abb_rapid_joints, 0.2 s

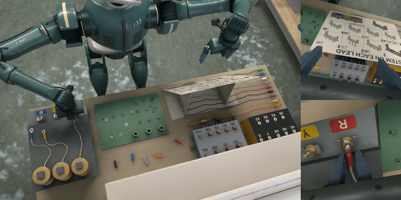R joints 99 69 -110 125 -94 79 -126, 360 -282 905, 0 0 -100, -1 100 0, 20. L joints 148 71 -112 110 -61 115 -138, 330 349 1182, 0 0 -100, 0 100 0, 110. Torso joints 385. Base. Camera 763 -141 1987, -35 20 -92, 25 96 11
T_ROB_R: MoveAbsJ [98.9,69.4,-109.9,124.5,-93.7,78.6,-125.5], vmax, fine, tool0;
T_ROB_R: g_MoveTo 20.3;
T_ROB_L: MoveAbsJ [148.2,71.2,-112.2,110.3,-60.6,114.5,-137.8], vmax, fine, tool0;
T_ROB_L: g_MoveTo 110.0;
Set_torso [385.0];
Set_base [0.0,0.0,0.0];

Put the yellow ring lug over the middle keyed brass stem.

T_ROB_R: MoveAbsJ [99.1,69.4,-109.7,124.5,-93.4,78.9,-125.6], vmax, fine, tool0;
